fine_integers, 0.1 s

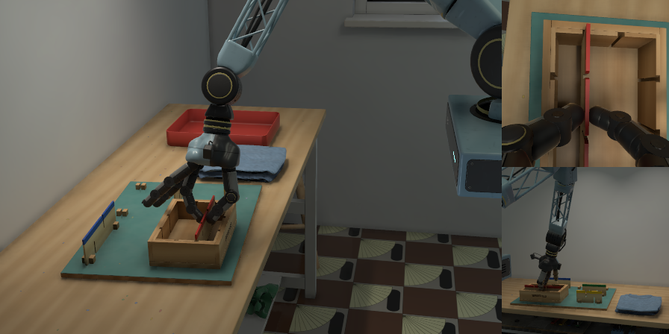R 673 -1 90, 9 34 -93, 99 2 10, 3, tips 0 -13 175, 30 124 157, 0 13 177, -30 120 161. Camera 289 1389 755, 19 -91 -36, -98 -19 -3
67252,-115,8954,-20321,-21045,-4668,254,0,-1320,17491,3034,12416,15719,0,1263,17666,-3034,11995,16126

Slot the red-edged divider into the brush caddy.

67278,-269,10918,-20324,-21043,-4668,1413,0,-2224,17540,3034,12463,15660,0,1961,17717,-3034,12422,15776
